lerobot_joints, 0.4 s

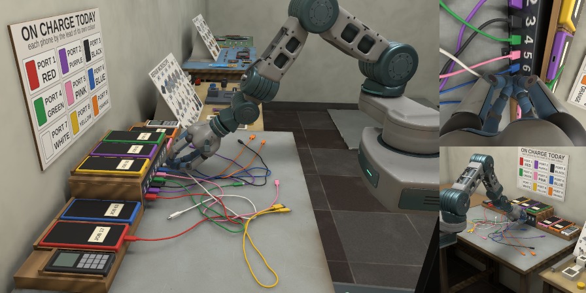R joints 75 -93 52 102 13 -23 60, 673 -48 47, 76 3 -64, 48 -69 54, 3, tips 0 -12 158, 10 0 160, 0 10 160, -12 0 158. Torso joints 594. Base. Camera 432 862 530, 11 -90 -42, -99 -12 0
{"j1.pos": 75.0, "j2.pos": -93.1, "j3.pos": 52.5, "j4.pos": 101.9, "j5.pos": 13.0, "j6.pos": -22.6, "j7.pos": 60.4, "grip.pos": 2, "thumb_x.pos": 0.0, "thumb_y.pos": -11.7, "thumb_z.pos": 158.0, "index_x.pos": 10.2, "index_y.pos": 0.0, "index_z.pos": 160.2, "middle_x.pos": 0.0, "middle_y.pos": 10.5, "middle_z.pos": 160.5, "ring_x.pos": -11.6, "ring_y.pos": 0.0, "ring_z.pos": 158.1, "t1.pos": 593.6, "forward.pos": 0.0, "left.pos": 0.0, "turn_left.pos": 0.0}

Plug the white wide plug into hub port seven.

{"j1.pos": 74.0, "j2.pos": -91.7, "j3.pos": 53.2, "j4.pos": 100.2, "j5.pos": 12.7, "j6.pos": -22.1, "j7.pos": 59.8, "grip.pos": 0, "thumb_x.pos": 0.0, "thumb_y.pos": -6.8, "thumb_z.pos": 156.2, "index_x.pos": -0.8, "index_y.pos": 0.0, "index_z.pos": 154.8, "middle_x.pos": 0.0, "middle_y.pos": -1.6, "middle_z.pos": 155.0, "ring_x.pos": -5.8, "ring_y.pos": 0.0, "ring_z.pos": 155.5, "t1.pos": 593.6, "forward.pos": 0.0, "left.pos": 0.0, "turn_left.pos": 0.0}
